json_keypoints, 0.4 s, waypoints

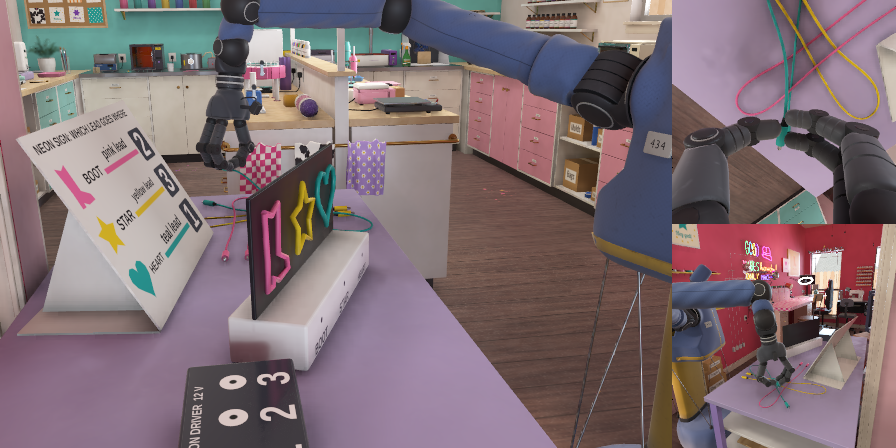R 783 -665 86, 12 7 -99, 87 48 14, 3, tips 0 -15 158, 15 10 160, -15 12 160. Base. Camera 1203 696 391, -43 -85 -30, -89 46 -1
{"arm": {"points": [768.2, -672.6, 204.7, 772.8, -670.1, 84.3, 792.9, -659.0, 87.5], "thumb": [0.0, -14.8, 158.3], "index": [15.2, 10.2, 159.7], "middle": [-15.2, 11.5, 160.1]}, "base": [0.0, 0.0, 0.000]}

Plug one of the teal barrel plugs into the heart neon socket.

{"arm": {"points": [770.6, -599.6, 281.5, 774.3, -597.3, 161.2, 791.4, -587.2, 163.5], "thumb": [0.0, -7.8, 154.4], "index": [15.2, 5.2, 156.8], "middle": [-15.2, 5.4, 157.1]}}
